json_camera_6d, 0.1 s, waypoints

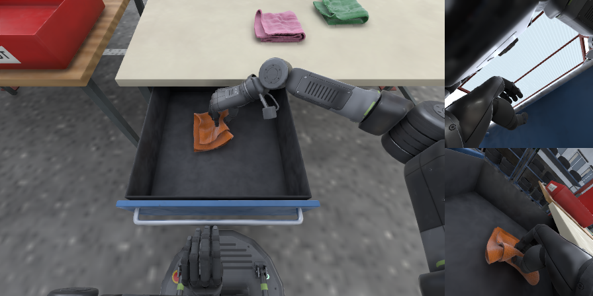R -10 -84 562, -19 46 86, -98 -9 -17, 4, tips 15 33 125, 22 53 126, 3 50 127, -12 48 122, -28 49 109. L -21 181 372, 0 -95 31, 0 31 95, 35, tips 15 -22 124, 21 -72 126, 4 -72 125, -13 -73 122, -28 -74 109. Base. Head 0 45. Camera 1151, 0 -47 -88
{"right": {"position": [-0.010, -0.084, 0.562], "rotation": [0.001, 0.882, -0.472, -0.981, -0.091, -0.172], "gripper": 0.004, "thumb": [0.015, 0.033, 0.125], "index": [0.022, 0.053, 0.126], "middle": [0.003, 0.050, 0.127], "ring": [-0.012, 0.048, 0.122], "little": [-0.028, 0.049, 0.109]}, "left": {"position": [-0.021, 0.181, 0.372], "rotation": [1.000, 0.002, -0.004, 0.003, 0.310, 0.951], "gripper": 0.035, "thumb": [0.015, -0.022, 0.124], "index": [0.021, -0.072, 0.126], "middle": [0.004, -0.072, 0.125], "ring": [-0.013, -0.073, 0.122], "little": [-0.028, -0.074, 0.109]}, "base": [0.000, 0.000, 0.000], "head": [0.000, 0.786]}

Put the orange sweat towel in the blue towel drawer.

{"right": {"position": [0.020, -0.075, 0.580], "rotation": [0.002, 0.882, -0.471, -0.977, -0.099, -0.190], "gripper": 0.000, "thumb": [0.022, 0.079, 0.099], "index": [0.018, 0.025, 0.112], "middle": [0.006, 0.034, 0.117], "ring": [-0.013, 0.047, 0.121], "little": [-0.028, 0.050, 0.109]}, "left": {"position": [-0.021, 0.180, 0.371], "rotation": [1.000, 0.002, -0.004, 0.003, 0.309, 0.951], "gripper": 0.035, "thumb": [0.015, -0.023, 0.124], "index": [0.022, -0.072, 0.125], "middle": [0.004, -0.072, 0.124], "ring": [-0.013, -0.073, 0.122], "little": [-0.028, -0.074, 0.109]}, "base": [0.000, 0.000, 0.000], "head": [-0.001, 0.778]}
